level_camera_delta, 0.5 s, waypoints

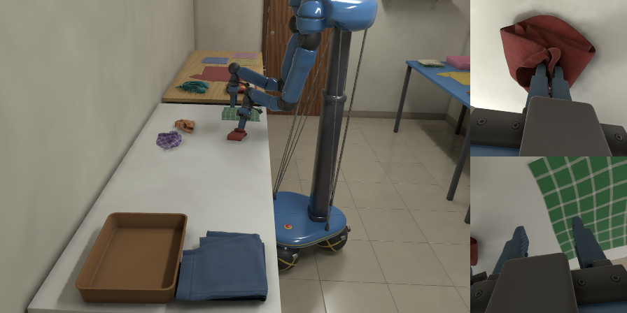R 5 839 2383, 0 100 0, 20 0 98, 60. L 48 913 2139, -25 85 -47, 39 53 75, 9. Base. Camera 950, 1 45 89, 100 -2 0

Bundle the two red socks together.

R500500500 L502492504500500500515
